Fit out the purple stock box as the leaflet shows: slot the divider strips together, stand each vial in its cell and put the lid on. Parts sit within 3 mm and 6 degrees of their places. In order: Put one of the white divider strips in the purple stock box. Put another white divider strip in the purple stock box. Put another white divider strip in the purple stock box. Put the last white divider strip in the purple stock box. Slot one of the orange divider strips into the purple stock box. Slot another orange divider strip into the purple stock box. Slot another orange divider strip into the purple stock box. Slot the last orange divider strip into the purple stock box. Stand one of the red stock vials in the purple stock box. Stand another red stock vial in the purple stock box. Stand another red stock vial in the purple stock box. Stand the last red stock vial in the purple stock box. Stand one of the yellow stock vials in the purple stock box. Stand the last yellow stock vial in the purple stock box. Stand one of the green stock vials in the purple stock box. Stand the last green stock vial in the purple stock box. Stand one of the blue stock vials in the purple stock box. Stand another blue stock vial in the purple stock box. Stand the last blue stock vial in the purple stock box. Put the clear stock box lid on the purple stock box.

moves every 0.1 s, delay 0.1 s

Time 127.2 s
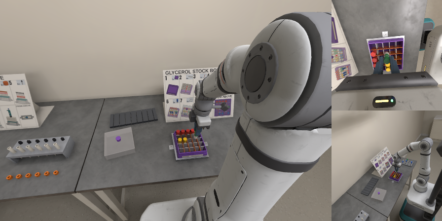C542 R535629355500600500510500400018e531514281

hold
R500508501
R500517501
R500526500
R500529499
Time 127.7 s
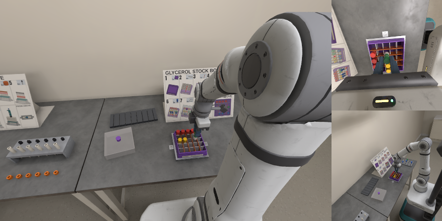C542 R535632356500600500510500400018e531515284

R500524500
R500517500
R500508500
hold
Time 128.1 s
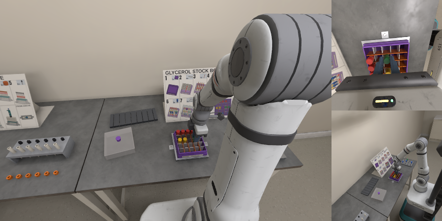C542 R535643355500600500510500400018e532516292

hold
R500501500499500500511
hold
hold
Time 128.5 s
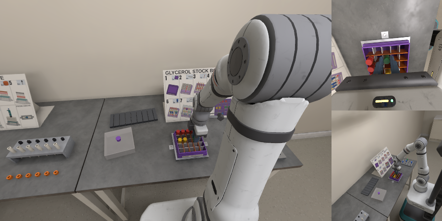C542 R535643356500600500510500400018e532517293

hold
hold
hold
R504492500
R511479501
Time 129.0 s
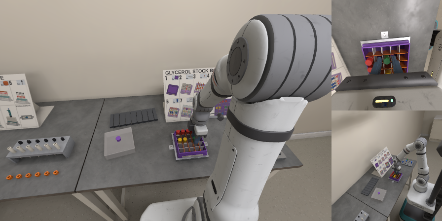C542 R535644355500600499510499400029e532517293

R523476502
R538485503
R548494504
R552499503
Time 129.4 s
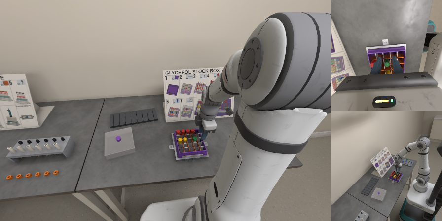C542 R545636356500600500510500400029e534516288

R552500503
R552500504
R552501504
R552501504
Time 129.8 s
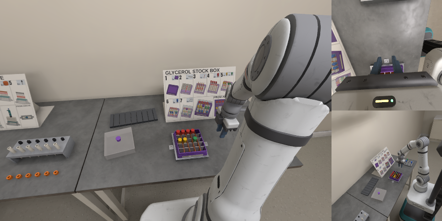C542 R567635357499600500510500400029e541517292

R552501504
R553500504
R553500504
R552501504
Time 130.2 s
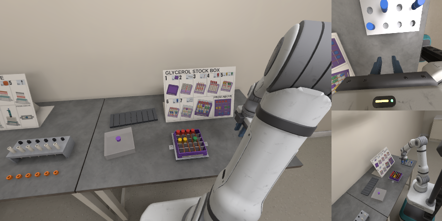C542 R590635359500600499510499400029e550520298

R551501505
R551500505
R550500504501500500500
R547501503
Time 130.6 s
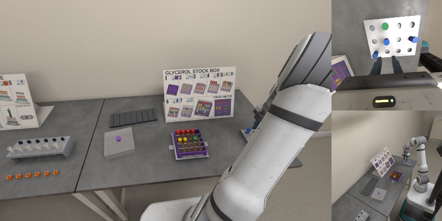C542 R613635360500600499510499400029e562525304

R539504503
R528508502
R517507501
R507503500
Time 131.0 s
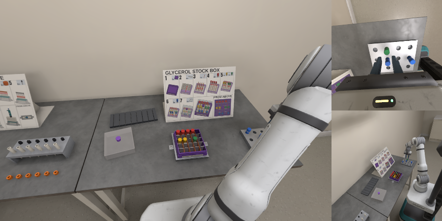C542 R630637361499600500510500400029e572531307

R501501500
hold
hold
R500506500
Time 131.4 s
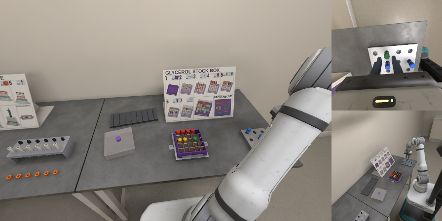C542 R632638361500600500510500400029e574532308

R500512500
R500515500
R500514500500500500485
R500509500
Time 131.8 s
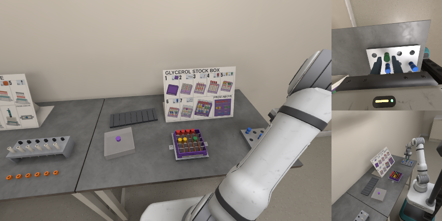C542 R632643361500600500510500400029e575533309

R500504500
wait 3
R500500500500500500495
hold
hold
R500485500
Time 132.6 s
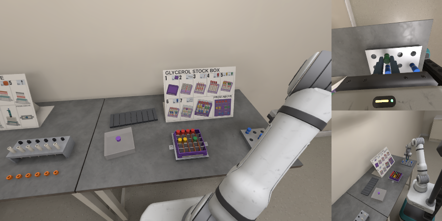C542 R632645362500600500510500400018e576534310

R499469500
R490459499
R479461498
R463474497
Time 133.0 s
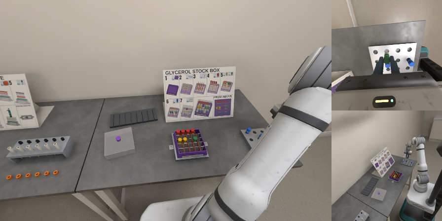C542 R630634361500600500510500400018e571530306

R451489497
R446497497
R445499496
R445499495
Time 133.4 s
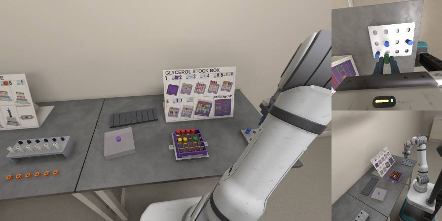C542 R611627360500600500510500400018e558522300

R445500495
R446500496
R446500496
R446499496
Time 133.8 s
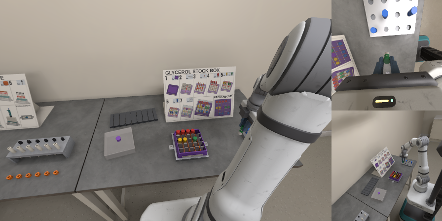C542 R587627359500600500510500400018e546518293

R445499496
R445500496
R446500497500500500500
R450500498
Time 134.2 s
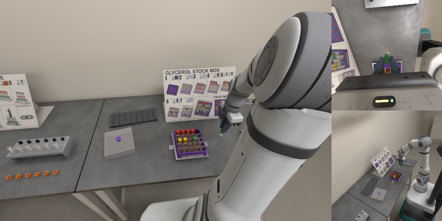C542 R563627357500600500510500400018e537515286

R456501497
R467504498
R479506499
R490505500
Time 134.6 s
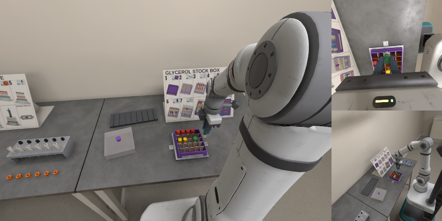C542 R544628356501600500510500400018e533514282

hold
hold
hold
hold
R499508500
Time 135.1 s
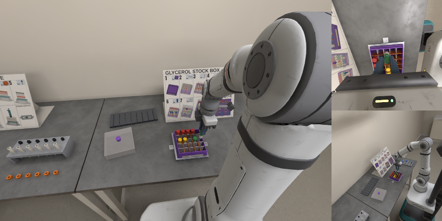C542 R541629356500600500510500400018e532515282

R499517500
R500525500
R500529500
R500525500
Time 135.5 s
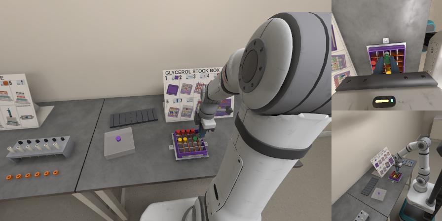C542 R541635356500600500510500400018e533515287

R500516500
R500508499
hold
hold
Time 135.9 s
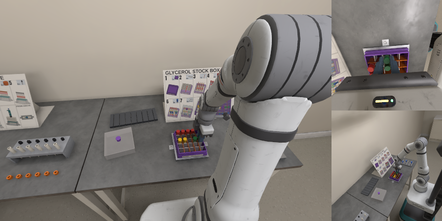C542 R541643356500600500510500400018e534517293

R500501500499500500511
hold
hold
hold
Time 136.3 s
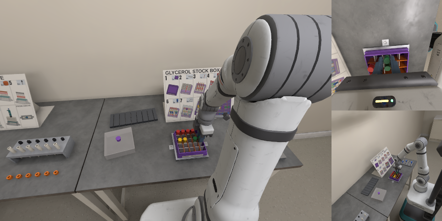C542 R541643356500600500510500400025e534517294

R501497500
R506486499
R515476497
R530479493
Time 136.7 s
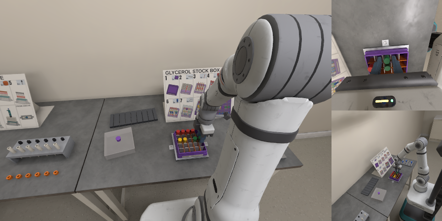C542 R542641356500600500510500401029e534516291

R543489492
R549497491
R550499490
R550500490
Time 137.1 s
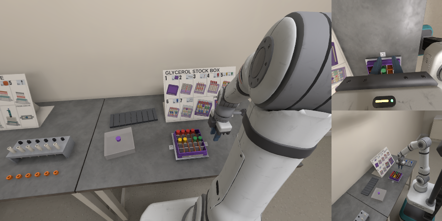C542 R558635352500600500510500400029e537515286

R550501490
R550501490
R550501490
R551500490
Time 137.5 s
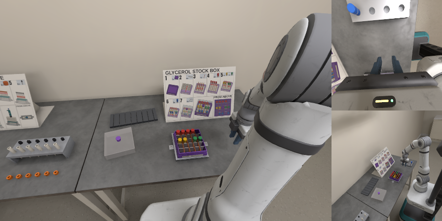C542 R580635348500600500510500400029e543516288

R551500490
R551501490500500500500
R550501490
R547502491
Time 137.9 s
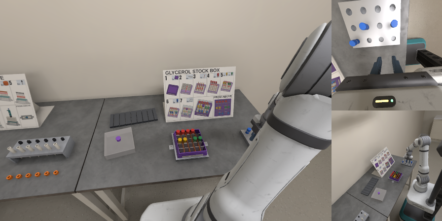C542 R602635343499600500510500400029e552519291

R542502492
R533506494
R522508495
R511506498
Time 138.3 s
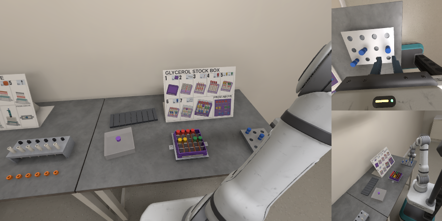C542 R620636339499600500510500400029e562522294

hold
R500500500
hold
R500501500
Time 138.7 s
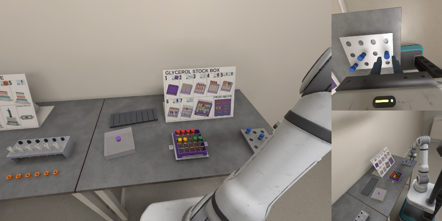C542 R623638339500600500510500400029e565523294

R500506500
R499512500
R499515500
R500514500500500500485
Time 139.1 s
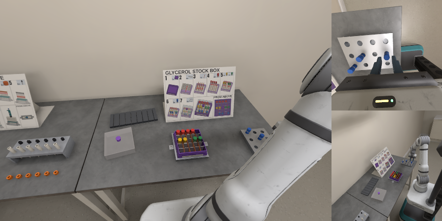C542 R623641339500600500510500400029e566524295

R500509500
R500504500
R500501500
hold
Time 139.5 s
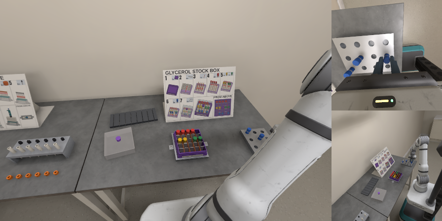C542 R623645339500600500510500400018e568525297

hold
R500501500500500500495
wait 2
R500486500
R499470500
R491460500
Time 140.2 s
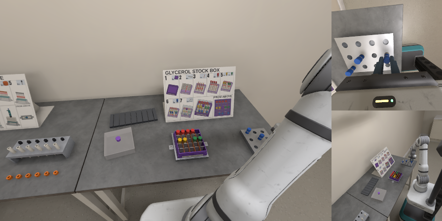C542 R622641339500600500510500400018e566524296

R481460500
R466472501
R453487501500500500500
R447497501
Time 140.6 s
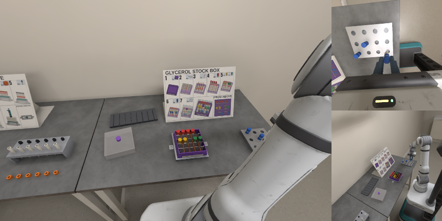C542 R611627339500600500510500400018e555519289

R447499501
R447500501
R446500501
R446500501
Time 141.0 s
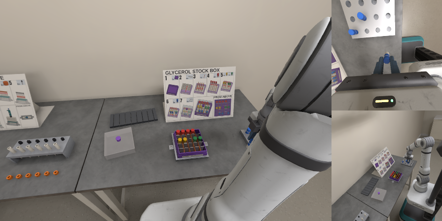C542 R588627340501600500510500400018e542515282

R446500501
R446500501
R446500501
R447500501
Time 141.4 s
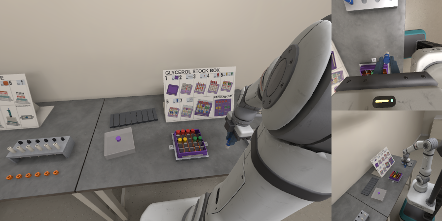C542 R565627340501600500510500400018e533514274

R447500501
R446499501
R446500501
R451501501
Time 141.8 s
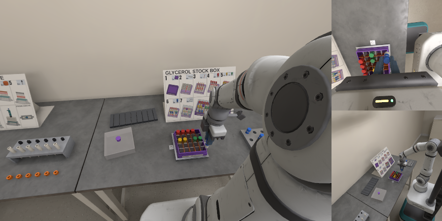C542 R541626341501600500510500400018e530514267

R457502501
R468504501
R479507501
R489505501
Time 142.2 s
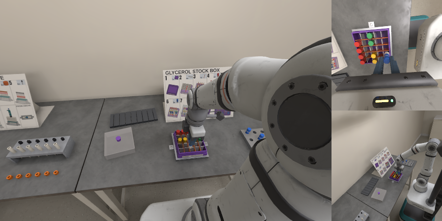C542 R525628341500600500510500400018e531514267

hold
R500500500500500500500
hold
R500501501
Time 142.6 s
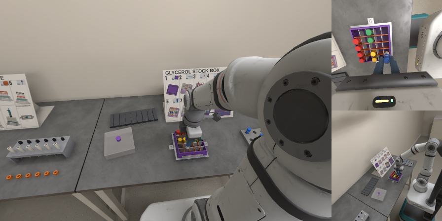C542 R523629341500600500510500400018e531514268

R500508500
R500516500
R500525501
R500529501
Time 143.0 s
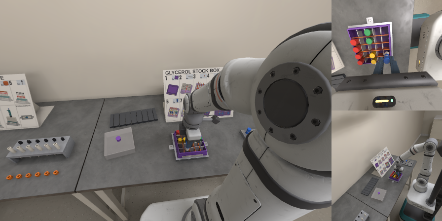C542 R523634342500600500510500400018e530514272

R500525500
R500516500
R500508499
hold
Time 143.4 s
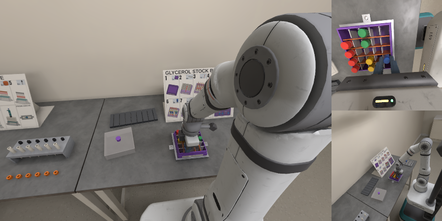C542 R523643342500600500510500400018e529514281

hold
R500501500499500500511
hold
R500501500500500500500
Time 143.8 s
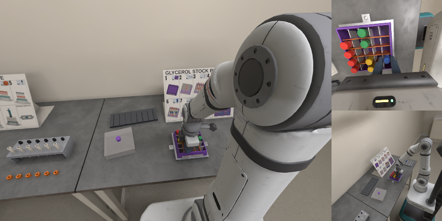C542 R523643342500600500510500400026e529514282

hold
R504492501
R511479503
R524476504
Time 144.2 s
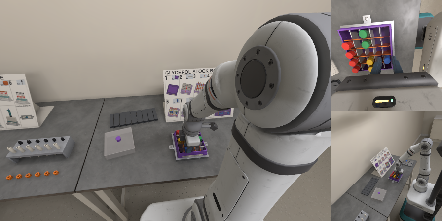C542 R525641342500600500510500400029e530514281

R539484507
R548494511
R552499511
R552500510
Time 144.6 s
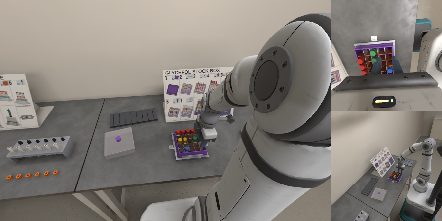C542 R542635345499600500510500400029e532514277

R552501511
R553501511
R553501511
R552501510
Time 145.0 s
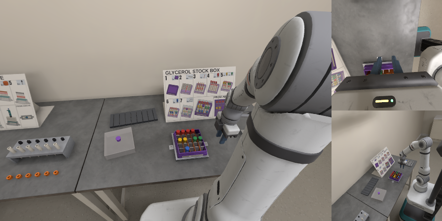C542 R565635350499600500510500400029e537515285

R552501511
R553501511
R553501511
R552501511
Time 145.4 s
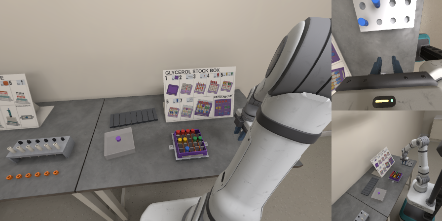C542 R587635354500600500510500400029e546518293

R552501511
R550501511
R547501510
R540504508
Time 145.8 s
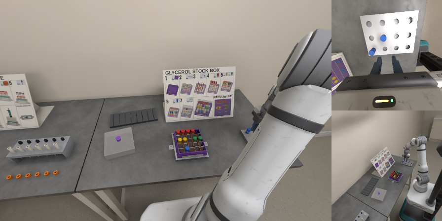C542 R609635358500600500510500400029e558523301

R529508506
R517507504
R507503501
hold
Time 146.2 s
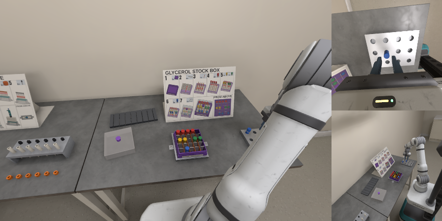C542 R621638360500600499510500400029e567528305

hold
hold
R500506501
R500512501
R500516500
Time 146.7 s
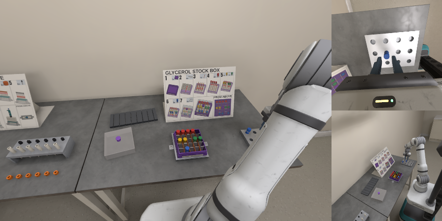C542 R621639361500600500510500400029e567528306

R499515500500500500485
R499509500
R500504500
hold
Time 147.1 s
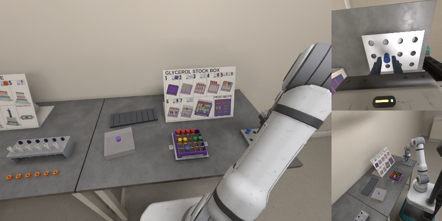C542 R620645361500600500510500400029e569530308

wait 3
R500500500500500500495
hold
hold
R500484500
R498468500
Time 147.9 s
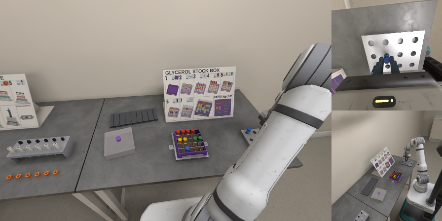C542 R621645361500600500510500400018e569530308

R489459497
R477461495
R462474492
R451489489
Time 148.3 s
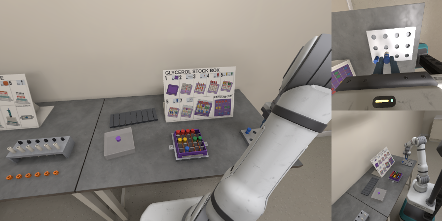C542 R615629360501600500510500400018e561524301

R446498488
R446499488
R446499488
R446500488
